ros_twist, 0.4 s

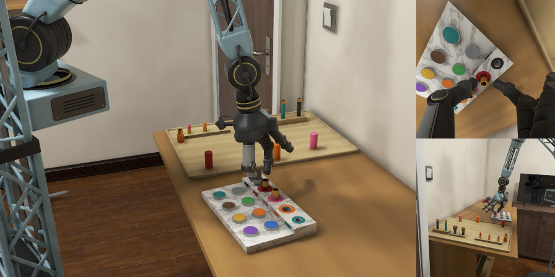R 441 -398 78, 12 -13 -98, 93 37 7, 33, tips 0 -29 176, 30 123 158, 0 27 178, -30 122 160. Camera -374 -1220 690, 56 72 -41, 78 -63 -4

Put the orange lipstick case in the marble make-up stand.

twist: {linear: {x: 0.025, y: 0.203, z: 0.034}, angular: {x: 0.09, y: 0.02, z: -0.43}}
gripper: {position: 0.026}
thumb: {thumb_x: 0.000, thumb_y: 0.007, thumb_z: -0.001}
index: {index_x: 0.000, index_y: -0.006, index_z: 0.005}
middle: {middle_x: 0.000, middle_y: -0.012, middle_z: -0.004}
ring: {ring_x: 0.000, ring_y: -0.002, ring_z: -0.001}
